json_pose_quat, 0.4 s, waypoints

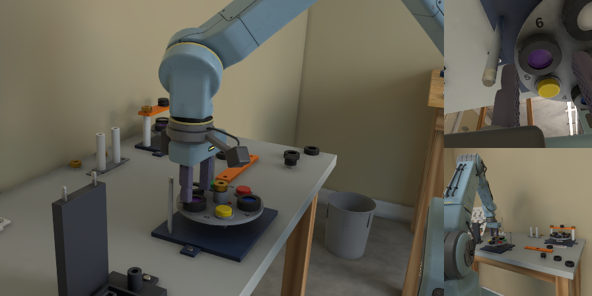R 528 310 78, 1 -1 -100, -6 -100 1, 44. Base. Camera 224 867 367, 39 -86 -32, -90 -43 5
{"arm": {"position": [0.528, 0.310, 0.078], "rotation": [0.003, 0.999, -0.032, 0.006], "gripper": 0.044}, "base": [0.000, 0.000, 0.000]}

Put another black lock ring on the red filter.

{"arm": {"position": [0.546, 0.256, 0.146], "rotation": [0.003, 0.997, -0.078, 0.006], "gripper": 0.047}}
